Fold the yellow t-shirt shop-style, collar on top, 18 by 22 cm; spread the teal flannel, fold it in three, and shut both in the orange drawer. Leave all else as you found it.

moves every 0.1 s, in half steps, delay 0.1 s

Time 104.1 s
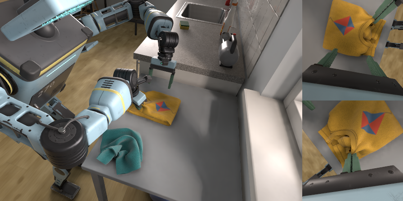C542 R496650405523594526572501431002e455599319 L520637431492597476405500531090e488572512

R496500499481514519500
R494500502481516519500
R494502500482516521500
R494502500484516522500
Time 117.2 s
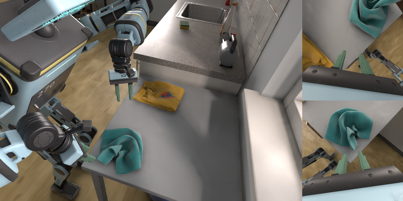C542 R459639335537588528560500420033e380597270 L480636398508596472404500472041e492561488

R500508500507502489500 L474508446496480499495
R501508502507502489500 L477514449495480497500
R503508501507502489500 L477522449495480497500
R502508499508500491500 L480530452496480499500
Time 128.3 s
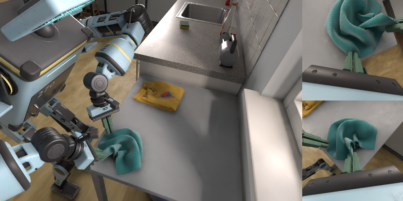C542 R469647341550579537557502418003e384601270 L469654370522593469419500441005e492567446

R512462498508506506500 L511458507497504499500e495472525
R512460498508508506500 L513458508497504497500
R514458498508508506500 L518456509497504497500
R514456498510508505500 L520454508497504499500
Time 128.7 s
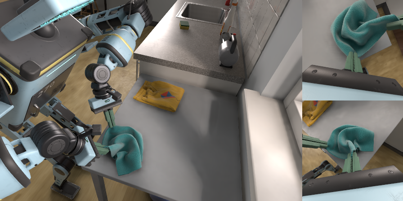C542 R471639341548579538553508416003e385599270 L471645372523591467418500443002e491561452

R516454499512508504500 L520452510497504499500
R518452498512508504500 L525448511495504497500
R520450498513508506500 L527444512495504497500e508498550
R524446496513508506500 L532444515497504499500e511508551
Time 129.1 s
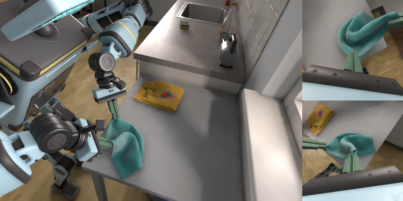C542 R474630341548577542548517414003e388597271 L476635374524590464417500445002e491557461

R527444498515508506500 L539444515497504497500e504498551
R526444496515510506500 L541442516495504497500
R528442495515510508500 L543438515495504497500
R530442496515508508500e527480506 L545440517495504497500e507516546
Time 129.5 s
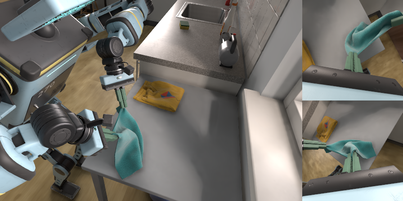C542 R479618340547575546541528413003e392594271 L484622377524589460415500447002e492557472

R534442495515508506500 L550440517497504497500e508520544
R534444493515510506500 L551442519497504497500e502510539
R533446491515510506500 L550444517497504497500e497498535
R532448489515510506500 L550446517497504497500e495496529
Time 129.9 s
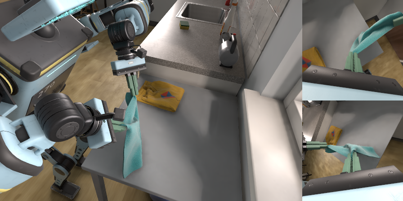C542 R486605340546572552535540415003e399590273 L494609380524586456413499450002e493559481

R532454489513510506500 L550452517499504498500
R534458489513510506500 L549454515499504498500
R534460487515508506500 L549458513499504496500
R533462485514508504500 L549460515499502496500
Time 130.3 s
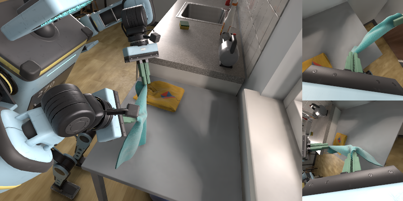C542 R493595340546568557527551418003e405588275 L504598382524584452411498454002e492559486

R533464485512508504500 L549464515
R534464482512508504500 L549466515501500497500
R534468480511508503500 L549466513501502496500
R533470479509508503500 L549468515501502496500
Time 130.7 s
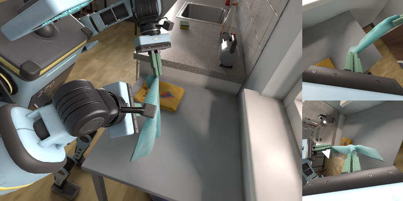C542 R501587339547562563522561424003e411586277 L513589383524582448410498456002e492560487

R533472479509508503500 L549472515501500497500
R530474477509508503500 L549474515503498497500
R530478475509508503500 L547476516503498497500
R529478474508508504500 L545478515503500497500
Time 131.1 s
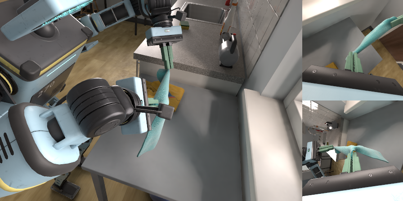C542 R508581339548556568518569430003e417585280 L521582384523580445409498458002e493561487

R527482474508508504500 L545482517503500497500
R525482475508508504500 L545484517503498495500
R523486474505508503500 L541486516
R518488473505508503500 L537488517505498496500
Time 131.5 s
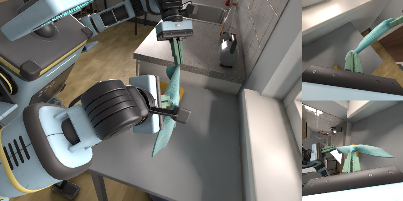C542 R515577339548552571514575436003e422585283 L529577383523578442408498461002e493561484

R510492473 L527492518
R502498474
L513502519
hold
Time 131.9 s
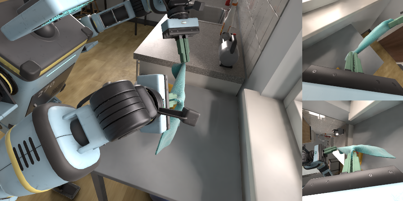C542 R518575339549549572512578438003e424584285 L532575383523577441408498462002e493561483

hold
hold
hold
hold
